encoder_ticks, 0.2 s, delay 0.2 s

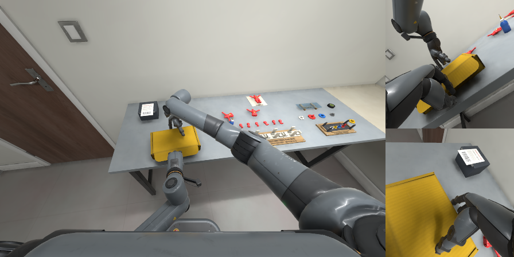R joints 60 5 -53 57 52 -78 16, 590 86 68, -38 -21 -90, 68 60 -43, 66, tips 16 -6 124, 29 109 122, 6 44 75, -13 40 67. L joints -17 19 -50 112 -60 -59 76, 428 72 36, 42 6 -91, -90 -14 -42, 0, tips 17 -32 124, 24 -51 121, 6 -44 75, -13 -40 66. Torso joints 676. Base. Head 0 50. Camera 128 0 646, 64 0 -77, 0 -100 0
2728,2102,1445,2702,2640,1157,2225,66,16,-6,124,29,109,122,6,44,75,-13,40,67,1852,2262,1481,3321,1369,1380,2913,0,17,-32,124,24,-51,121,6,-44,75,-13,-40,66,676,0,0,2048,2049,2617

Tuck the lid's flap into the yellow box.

2773,2065,1441,2617,2674,1130,2187,46,17,-6,124,27,83,127,6,44,75,-13,40,67,1857,2266,1478,3342,1345,1366,2917,10,16,-32,123,26,-75,127,6,-44,75,-13,-40,67,675,0,0,2048,2049,2617
